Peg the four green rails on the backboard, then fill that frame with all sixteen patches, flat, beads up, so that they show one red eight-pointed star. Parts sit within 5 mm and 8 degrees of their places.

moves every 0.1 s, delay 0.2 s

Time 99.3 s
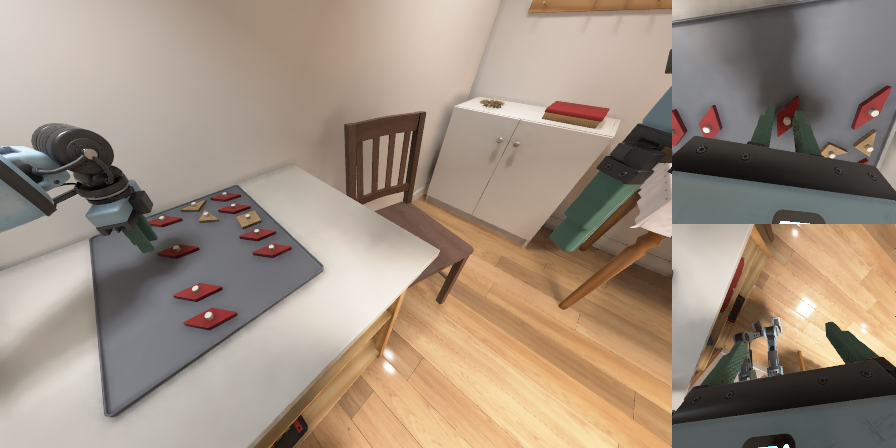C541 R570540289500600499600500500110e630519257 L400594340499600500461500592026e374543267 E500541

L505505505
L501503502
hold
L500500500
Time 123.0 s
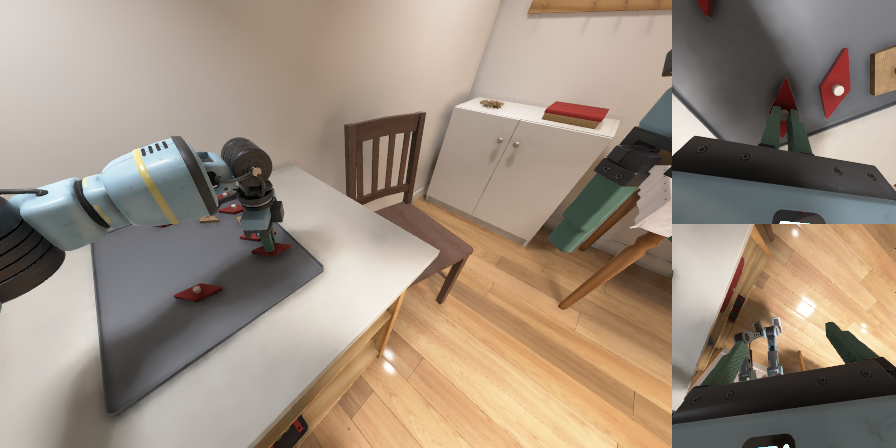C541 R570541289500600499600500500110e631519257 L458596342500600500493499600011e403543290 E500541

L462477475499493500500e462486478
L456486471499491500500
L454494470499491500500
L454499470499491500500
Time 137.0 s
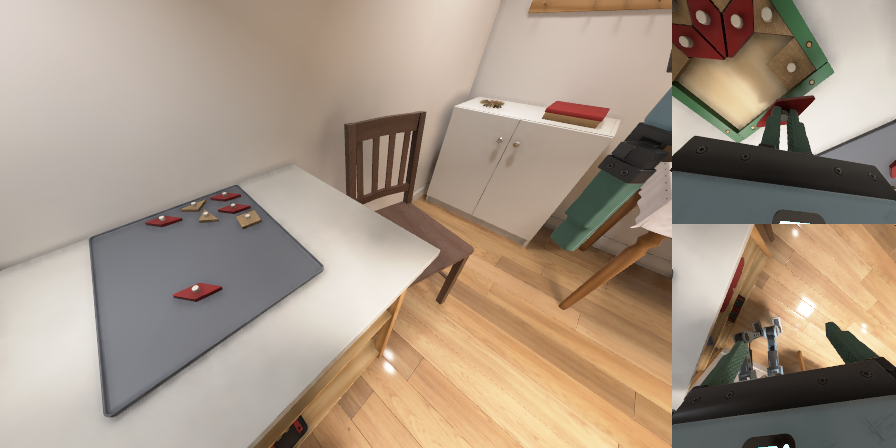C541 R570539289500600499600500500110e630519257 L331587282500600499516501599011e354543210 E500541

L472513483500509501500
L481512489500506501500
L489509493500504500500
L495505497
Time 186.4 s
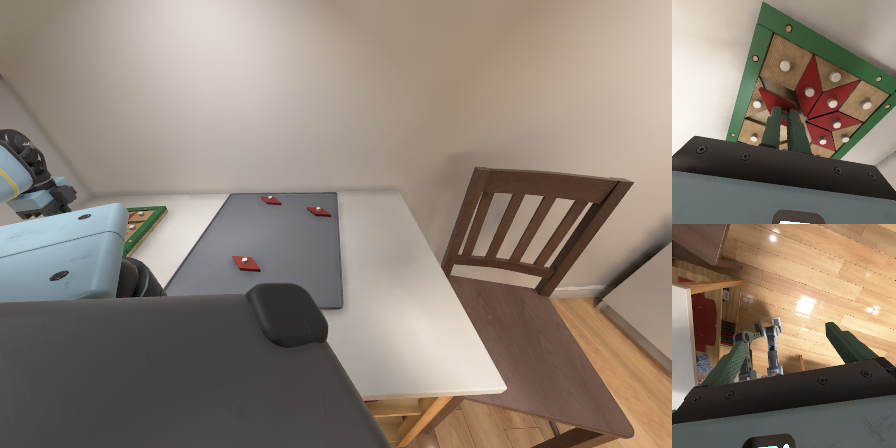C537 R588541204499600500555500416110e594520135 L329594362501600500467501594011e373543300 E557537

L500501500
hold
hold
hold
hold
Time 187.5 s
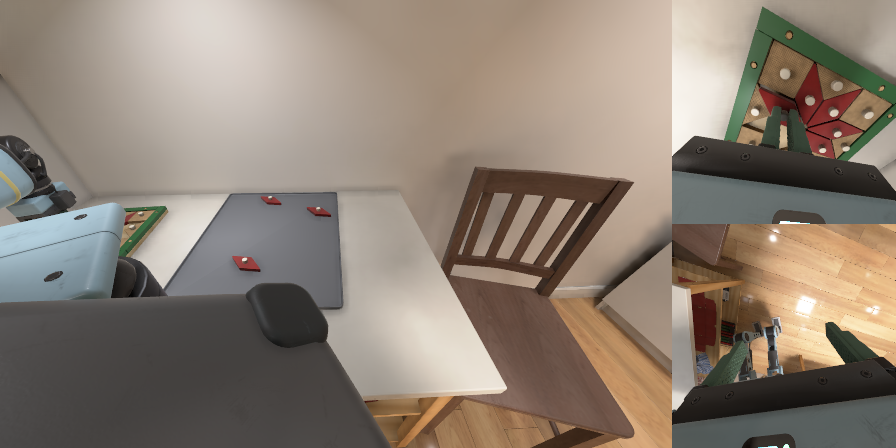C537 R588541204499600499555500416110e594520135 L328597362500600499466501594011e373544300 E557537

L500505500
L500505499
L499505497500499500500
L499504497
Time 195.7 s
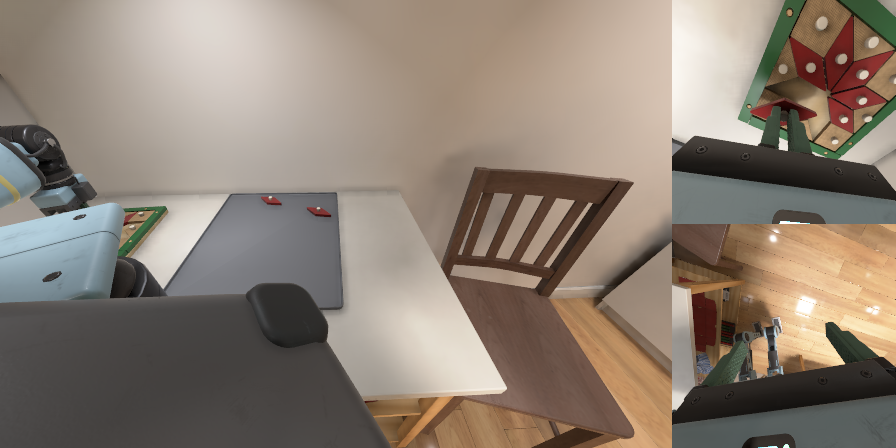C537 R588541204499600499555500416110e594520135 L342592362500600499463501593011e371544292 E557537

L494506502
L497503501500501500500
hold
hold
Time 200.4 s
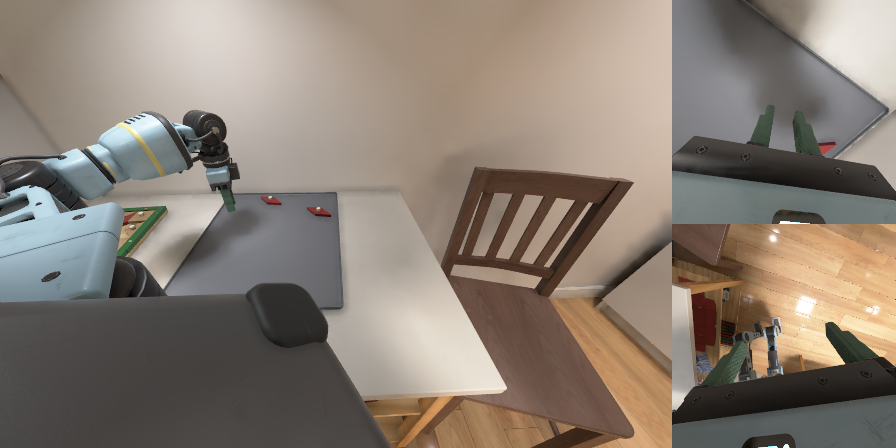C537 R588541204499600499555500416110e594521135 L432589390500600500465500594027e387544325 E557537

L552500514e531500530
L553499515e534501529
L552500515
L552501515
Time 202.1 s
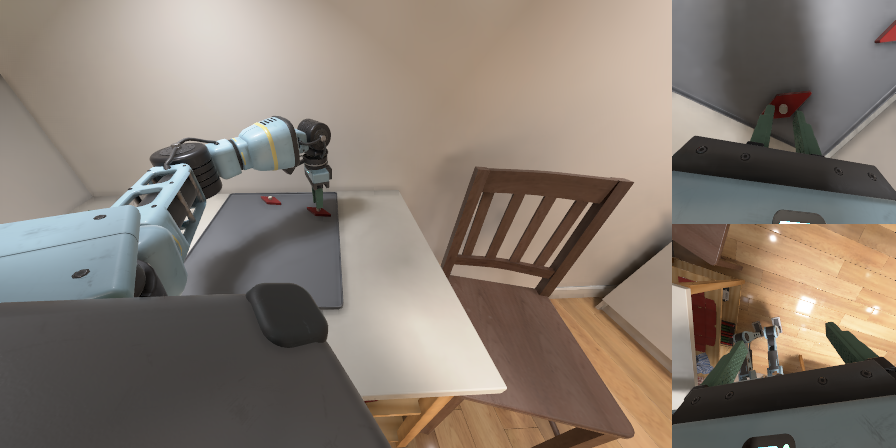C537 R588541204499600499555500416110e594520135 L484598405500600500466500594027e428546353 E557537

L500503500
L500506500
L500509500
L500510500
L500508500
L500504500
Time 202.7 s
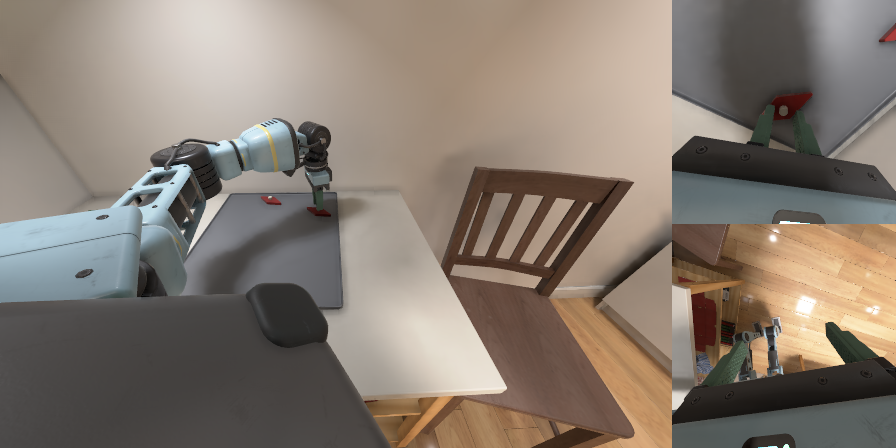C537 R588541204499600499555500416110e594520135 L484600405500600500466500594027e428547353 E557537

hold
hold
L500501500500500500473
hold
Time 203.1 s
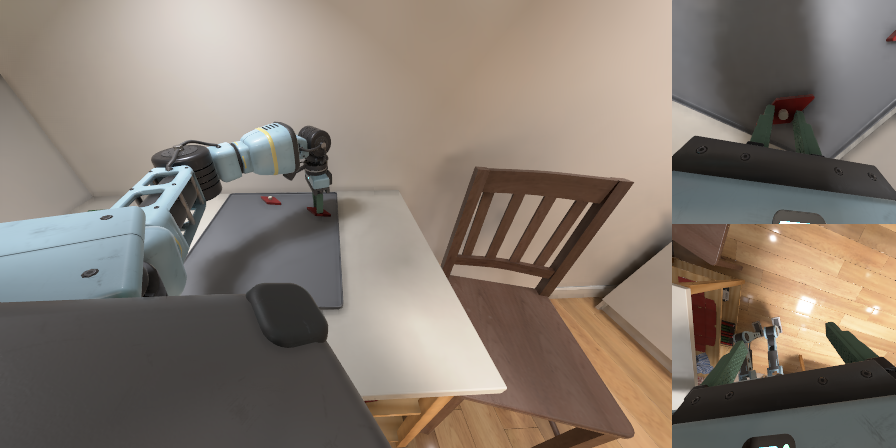C537 R588541204499600500555500416110e594520135 L484602405500600500466500594027e428547353 E557537

L500500500
hold
hold
hold
hold
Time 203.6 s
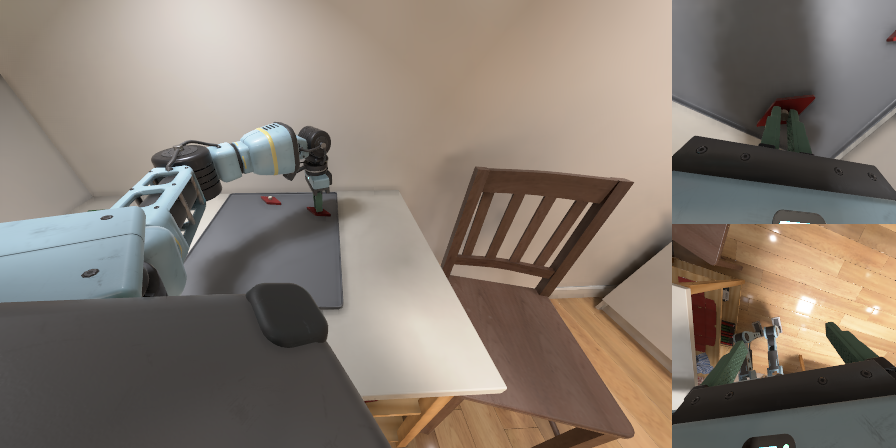C537 R588541204499600499555500416110e594520135 L484602405500600500466500594011e428547353 E557537

hold
L500496500
L498490499
L490479497
L480471496500499500500
L467471493500498500500
L456477490500498500500
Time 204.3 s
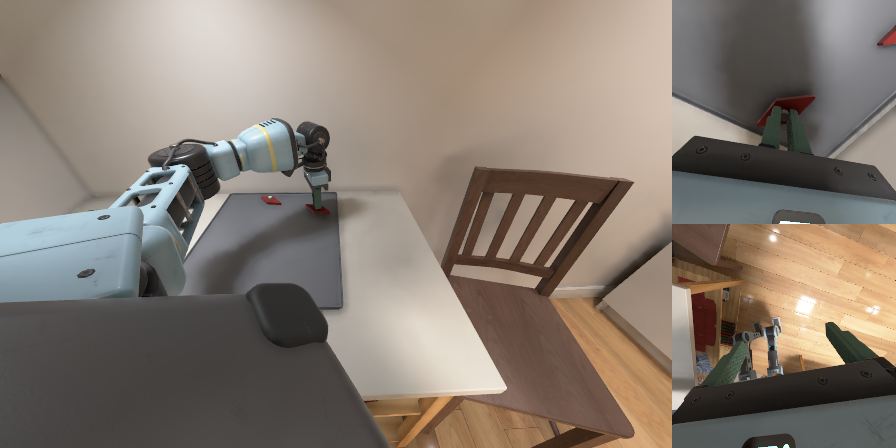C537 R588541204499600499555500416110e594520135 L481596404500600501465499594011e424545351 E557537

L449486488500498500500
L446495487499498500500
L445500487499497500500e460500475
L446500487e462504473
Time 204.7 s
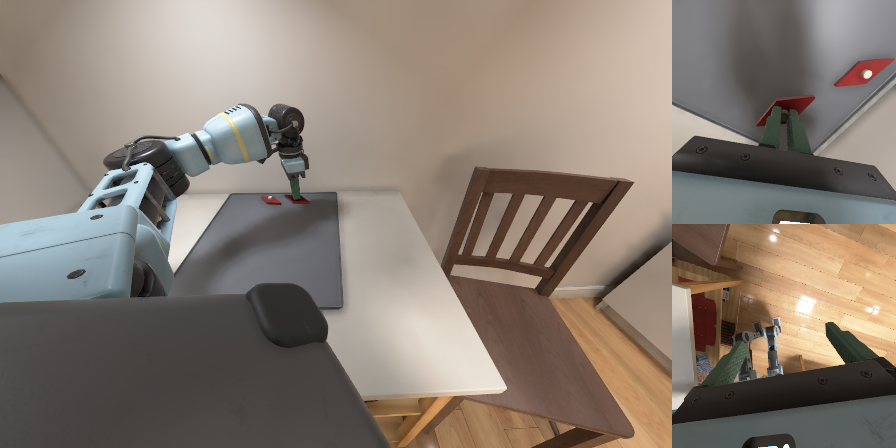C537 R588541204499600500555500416110e594520135 L462587400500600501463499593011e407543343 E557537

L447500487500498500500
L446500488500497500500
L445501488499497501500
L446500488500498501500e475501471
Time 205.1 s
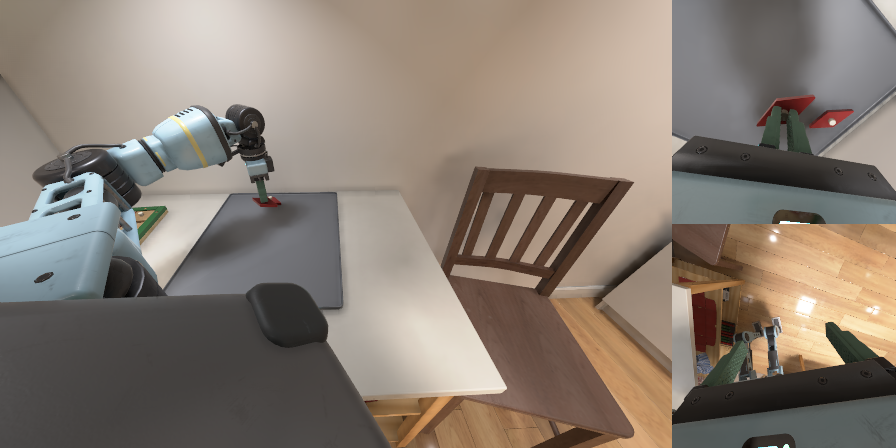C537 R588541204499600499555500416110e594521135 L436588393500600500458500591011e392544331 E557537

L446500487500498500500e477502471
L445500487500497500500e479502471
L445500487500497500500e482499473
L446500488500498500500e485499475
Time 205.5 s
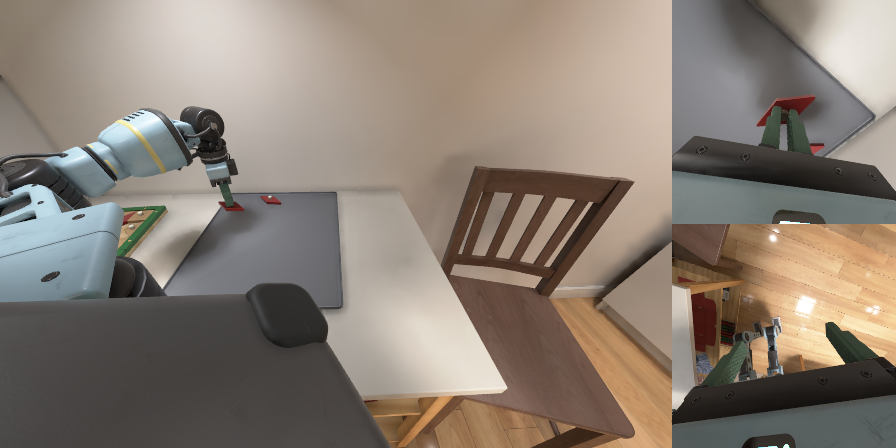C537 R588541204499600500555500416110e594520135 L415588388500600500456500590011e382544318 E557537

L446500488500498500500e487500475
L446500487500497501500e489501478
L446500487e491500481
L445500488500498500500e493499484
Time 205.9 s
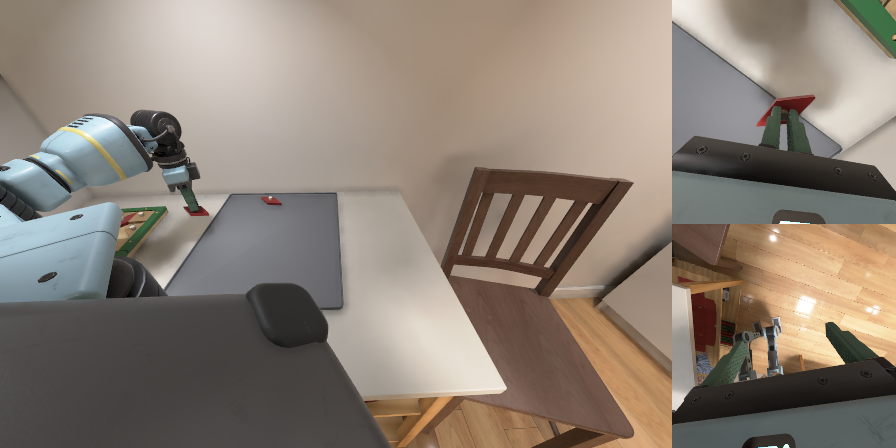C537 R588541204499600499555500416110e594520135 L389588382500600500452500588011e376544307 E557537

L446500488500497500500e494497485
L447500487e495497489
L448503488500498501500e497498493
L451506489500497501500e499501496
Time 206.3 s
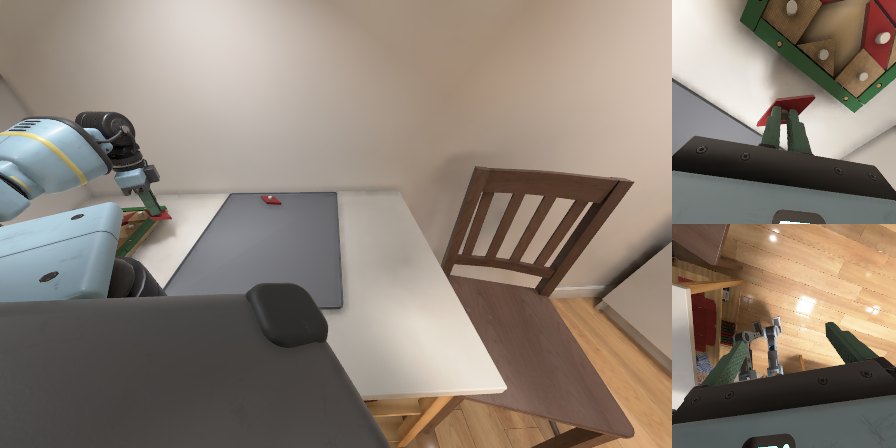C537 R588542204500600500555500416110e594521135 L369588377500600500449500586011e373544301 E557537

L459510491
L467513492500499500500
L478512495500499500500
L486510497
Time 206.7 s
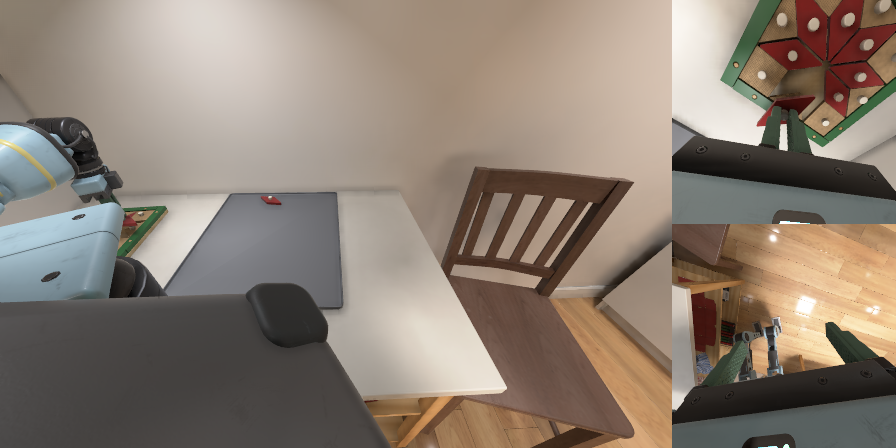C537 R588541204499600500555500416110e594520135 L348591372500600499447500585011e373544300 E557537

L493506499
hold
L499500500
hold
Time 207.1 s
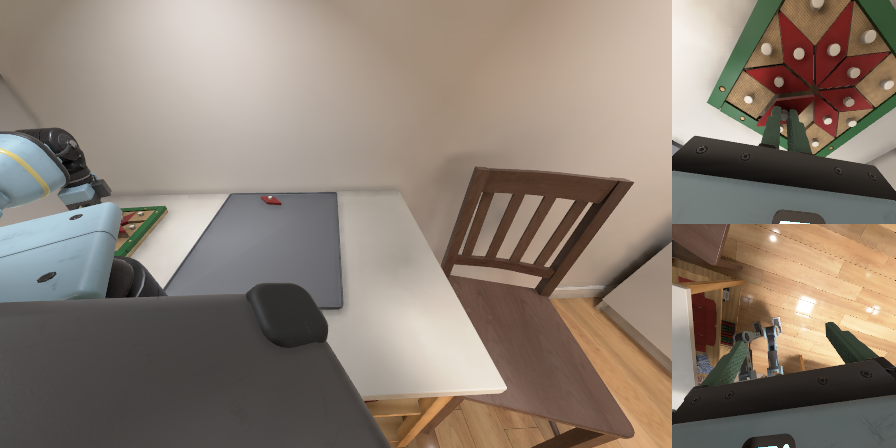C537 R588541204499600500555500416110e594520135 L344594371500600499446500584011e373545300 E557537

L500500500
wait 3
L500501500
L500504500
L501506500
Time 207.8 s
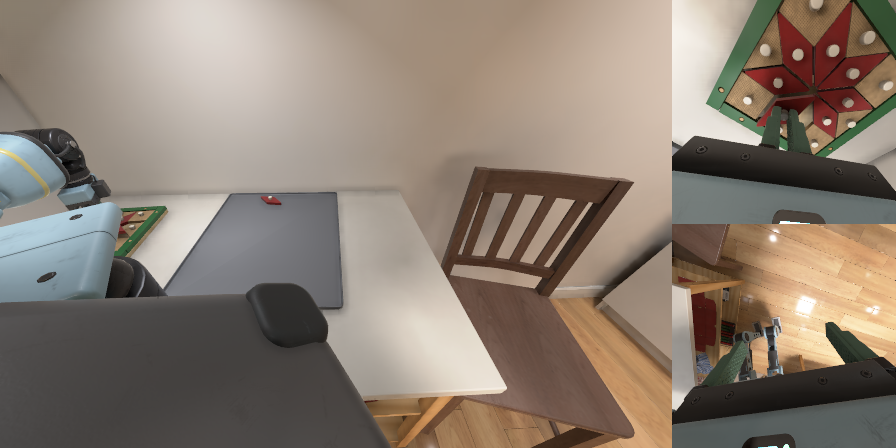C537 R588541204499600499555500416110e594520135 L344594371500600500446500584011e373545300 E557537

L501506500
L500505500
L500505500
L500506500
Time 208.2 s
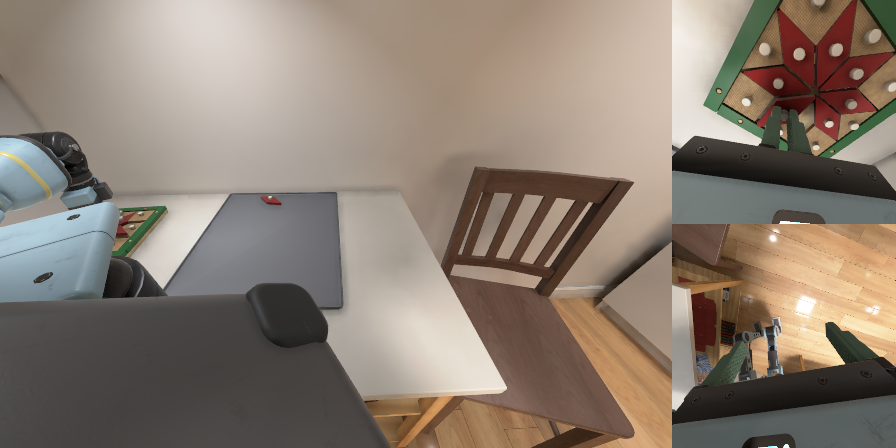C537 R588541204499600499555500416110e594520135 L344597371500600500446500584011e373546300 E557537

L501506499
L502505499
L502503499
L501502500
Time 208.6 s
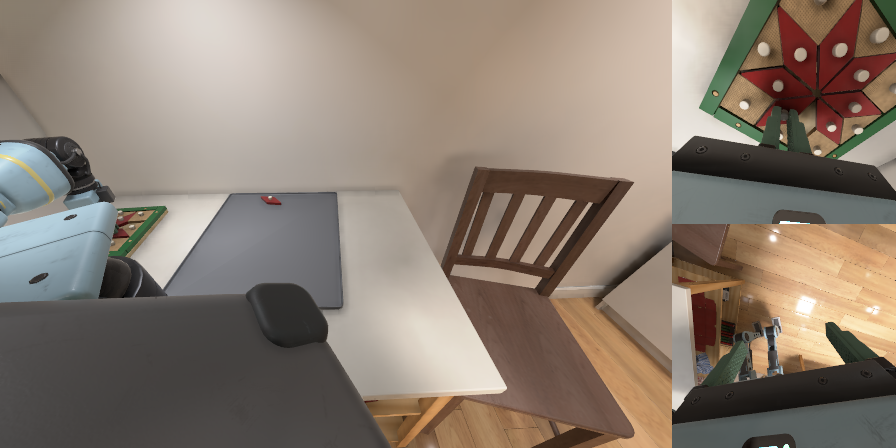C537 R588541204499600499555500416110e594520135 L344599371500600499446500584011e373547299 E557537

hold
L500501500
hold
hold
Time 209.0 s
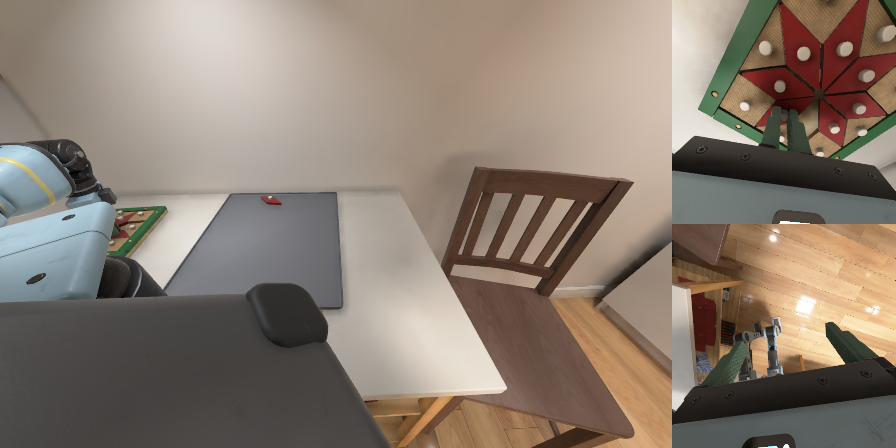C537 R588541204499600500555500416110e594520135 L345600371500600500446500584011e373547299 E557537

L500500500500500500516
hold
hold
hold
L500499500
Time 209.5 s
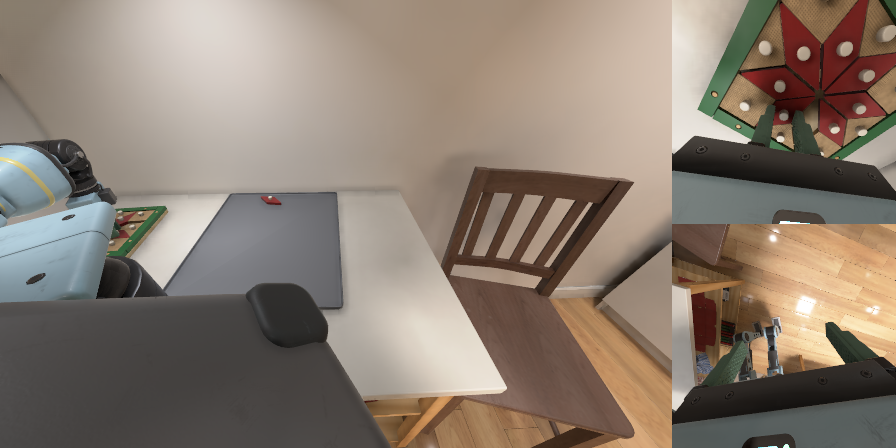C537 R588541204499600499555500416110e594520135 L345600371500600500446500584027e373547299 E557537

L500495500
L502489500e500499500
L507480503500504500500
L512474507500508500500
L521478511500513500500
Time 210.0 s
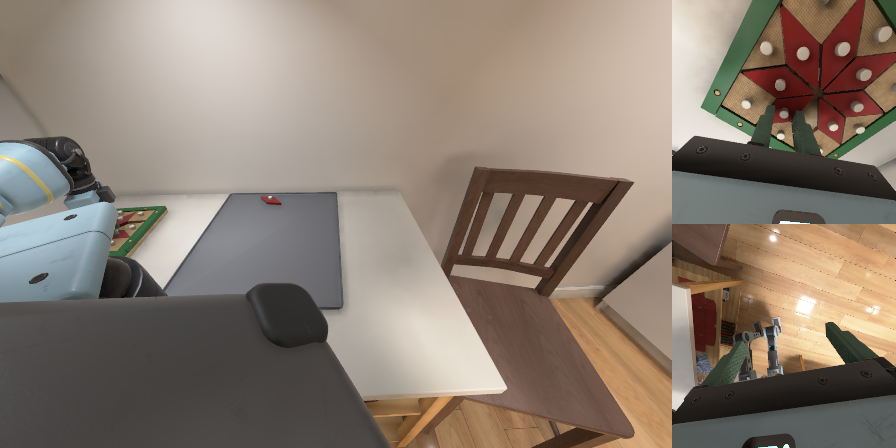C537 R588541204499600499555500416110e594520135 L346595371500600500448500585027e373545299 E557537

L528488514500516500500
L531495516500518500500
L531499517500519500500e504502512
L532500517500519500500e505504514
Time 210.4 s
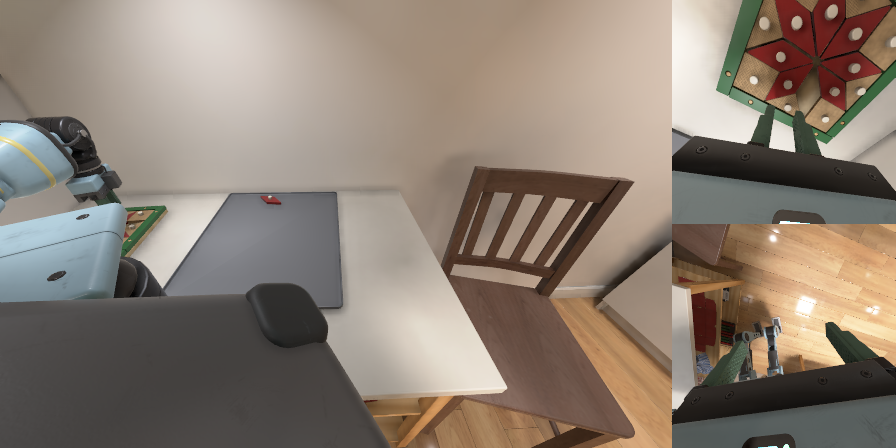C537 R588541204500600500555500416110e594520135 L355589376500600500465500594027e374542302 E557537

L532500517500519500500
L532500517500519500500
L531500517500519500500
L532500517500519500500
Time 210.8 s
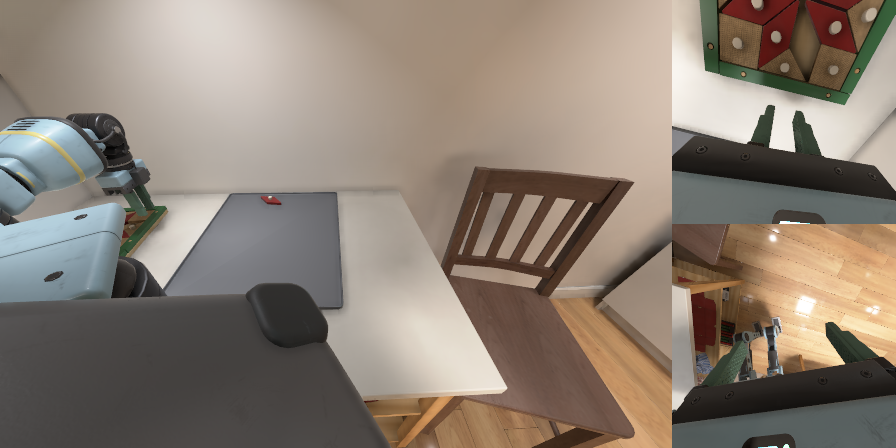C537 R588541204499600499555500416110e594520135 L368589383499600500493500600027e377542308 E557537

L532500517500519500500e509502517
L531500517500519500500e510504518
L532500517500519499500
L532500516500519499500
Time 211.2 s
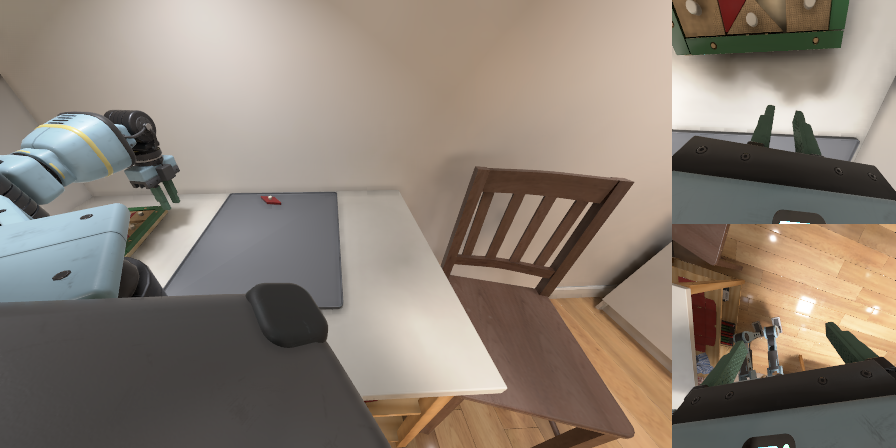C537 R588541204499600499555500416110e594521135 L384589392499600500525501597027e381543316 E557537

L532500516500519500500
L532500517500519500500
L532500517500519500500e516501521
L531500517500519500500e517503520
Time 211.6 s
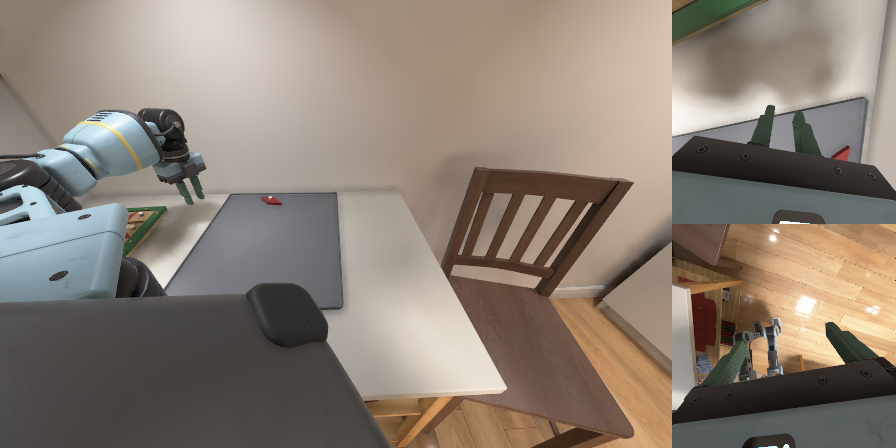C537 R588541204499600499555500416110e594521135 L396589398499600499548501588027e386542324 E557537

L531500517500519500500e518502520
L532500517500519500500e519501519
L532500517501519500500
L532500517501519500500
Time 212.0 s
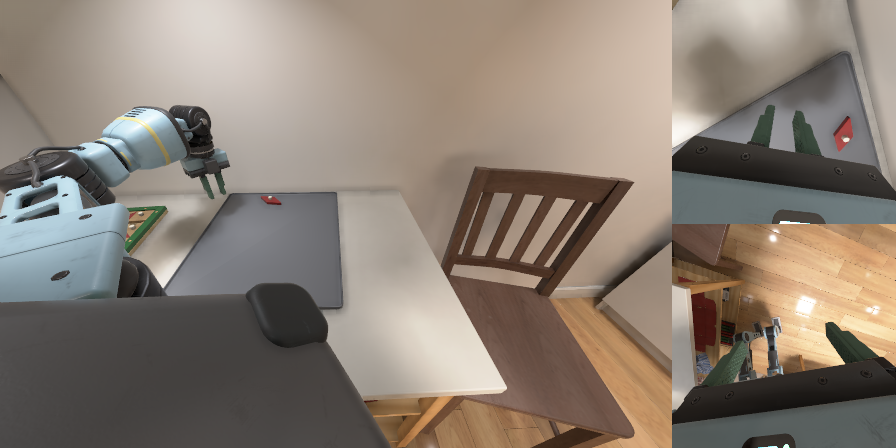C537 R588541204500600500555500416110e594520135 L409589406499600499571501570027e394543333 E557537

L531500516500519500500
L531500516500519500500
L531501517500519500500
L530505516500518500500
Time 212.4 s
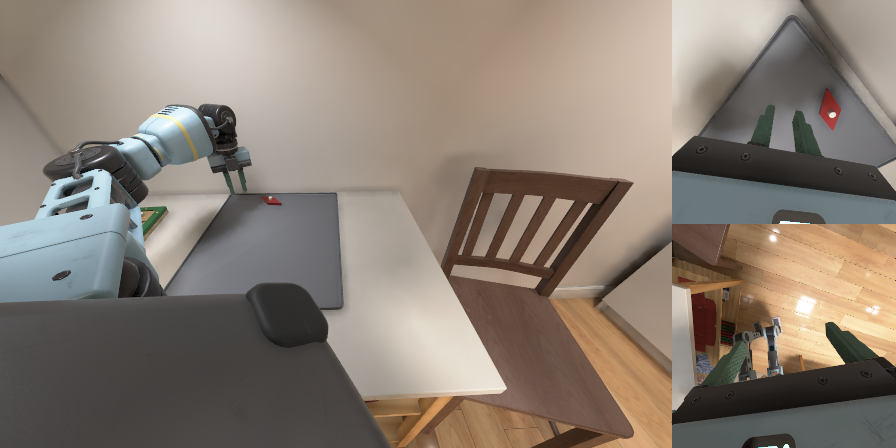C537 R588542204499600499555500416110e594521135 L423589413499600499588501547027e404543341 E557537

L529510515500517500500
L524514513501514500500
L519516510501511500500
L513514507500508500500
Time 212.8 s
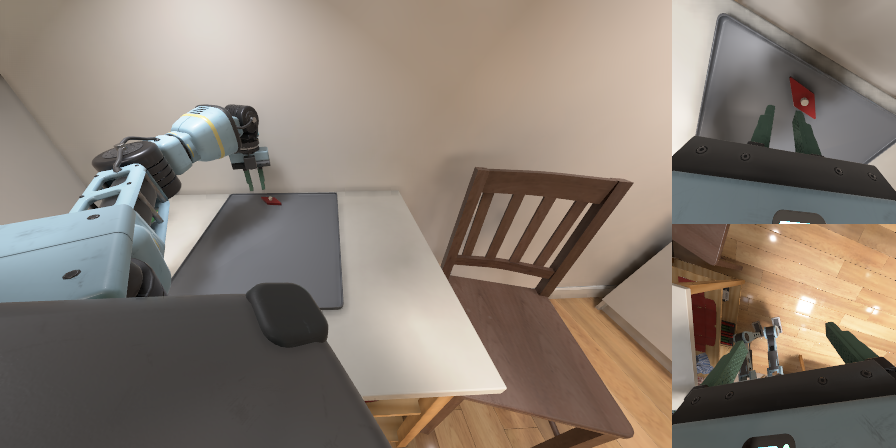C537 R588541204499600499555500416110e594521135 L436592420499600499597501523027e414544347 E557537

L508510505500505500500
L503506502
L501503501
hold
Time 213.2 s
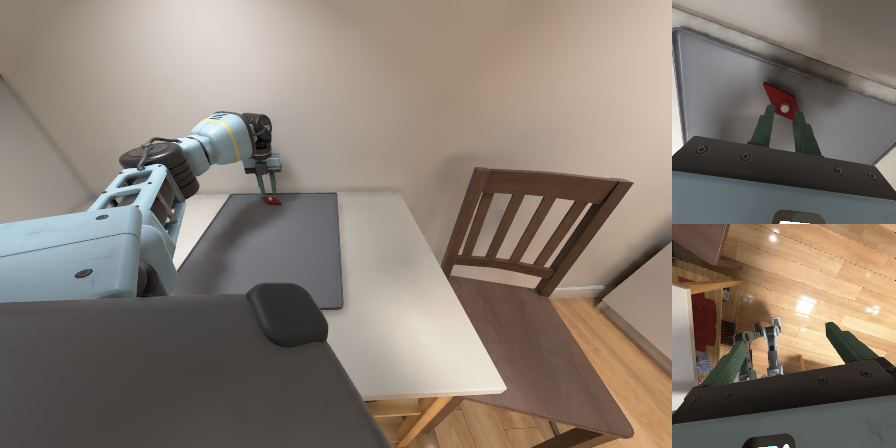C537 R588541204499600499555500416110e594521135 L441598423499600500599501512027e418545349 E557537

L500500500
hold
hold
L500503500
L500506499
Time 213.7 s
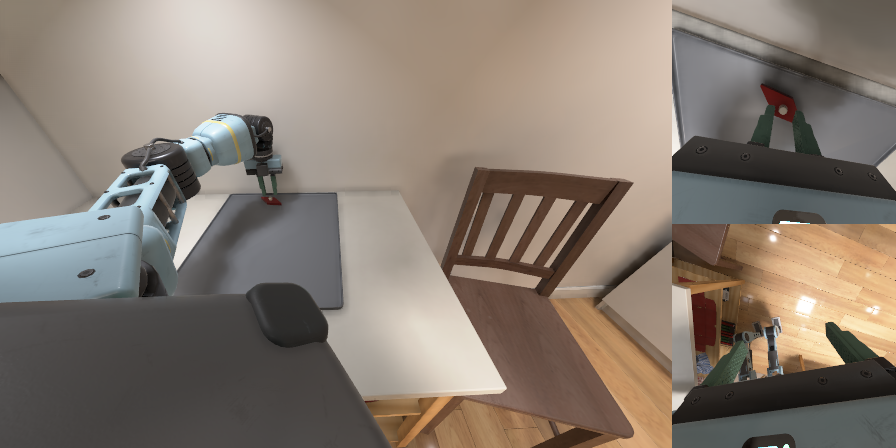C537 R588541204499600499555500416110e594521135 L441598423499600500599501512027e418545349 E557537

L500509499
L500510500
L500508500
L500504500
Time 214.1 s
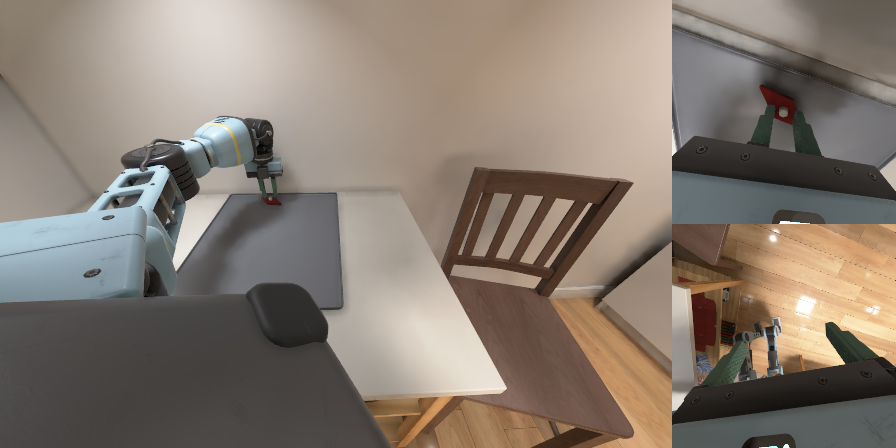C537 R588541204499600500555500416110e594521135 L441601423499600500599501513027e418545349 E557537

hold
hold
L501500500500500500473
hold
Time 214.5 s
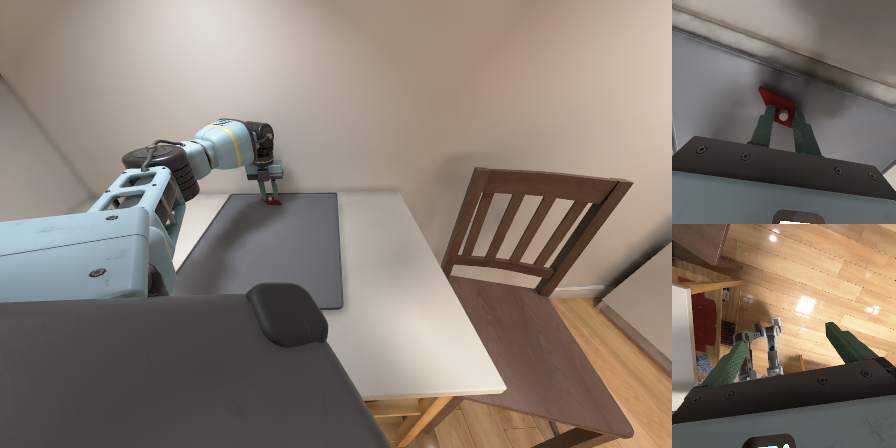C537 R588541204499600500555500416110e594521135 L441602423499600500599501513027e418546349 E557537

L500500500
hold
hold
hold
L500496500
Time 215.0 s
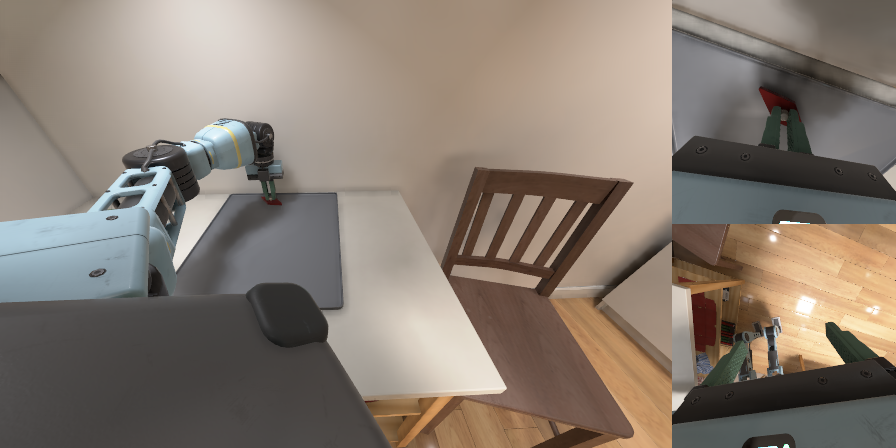C537 R588541204499600499555500416110e594521135 L441602423499600500599501513011e418546349 E557537

L498491499
L491480496500498500500
L482471493500495500500
L470471488500491500500
L459476483500488500500
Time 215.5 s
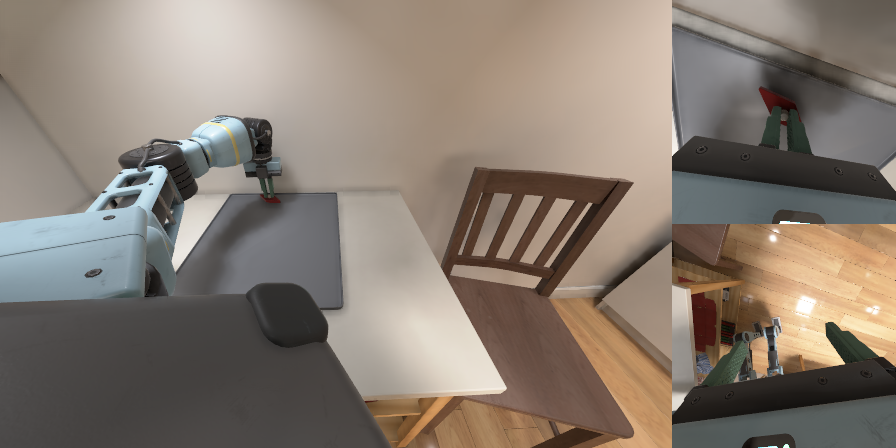C537 R588541204499600499555500416110e594521135 L437595421499600500599501516011e415544347 E557537

L453486480499486500500e466499479
L450495479499485500500e467502477
L449499479500485500500
L449500479500485500500
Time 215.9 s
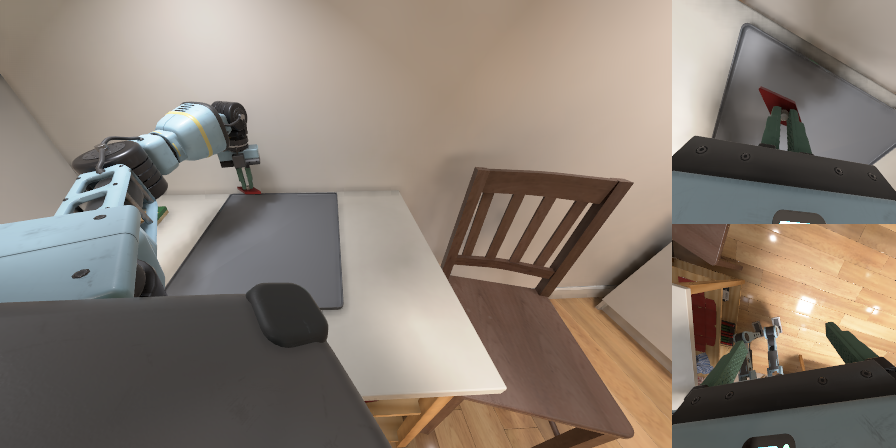C537 R588541204499600499555500416110e594520135 L418588413499600500594501535011e401543339 E557537

L450500479500485500500
L450500479500485500500e477502476
L449500479499485500500
L449501479499485500500
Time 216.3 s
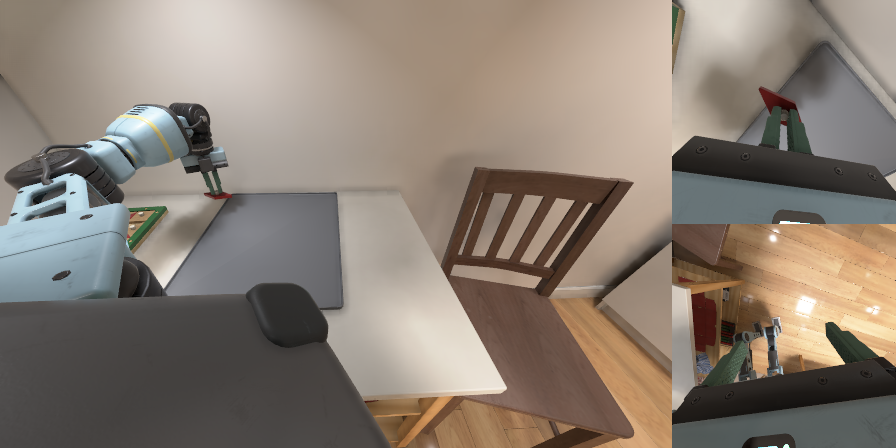C537 R588541204499600500555500416110e594521135 L396588404499600500583501555011e389543328 E557537

L450500479500485500500
L449500479500485500500e487501481
L450500479500485500500e489502483
L450501480500485501500e491501486
